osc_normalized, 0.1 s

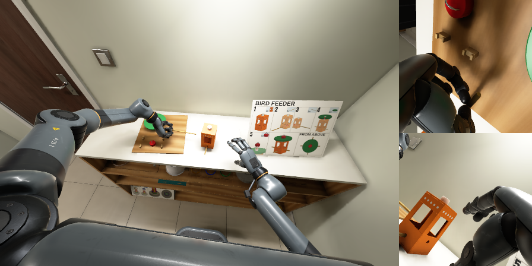R 494 -113 99, 66 44 -61, 50 35 79, 95, tips 17 -9 123, 29 102 125, 6 103 124, -18 103 121. L 627 227 55, 52 -64 -56, 80 14 58, 0, tips 17 -36 108, 25 -53 109, 6 -45 64, -13 -42 57. Head 7 52. Camera 125 9 691, 62 8 -78, 12 -99 0

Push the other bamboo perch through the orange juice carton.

[0.000, 0.000, 0.000, 0.000, 0.000, 0.000, -1.00, 0.000, 0.000, 0.000, 0.000, 0.000, 0.000, 0.000, 0.000, 0.000, 0.000, 0.000, 0.000, 0.000, -0.003, -0.003, -0.001, -0.001, -0.006, 1.00, 0.000, 0.000, 0.000, 0.000, 0.000, 0.000, 0.000, 0.000, 0.000, 0.000, 0.000, 0.000, 0.000, 0.000]
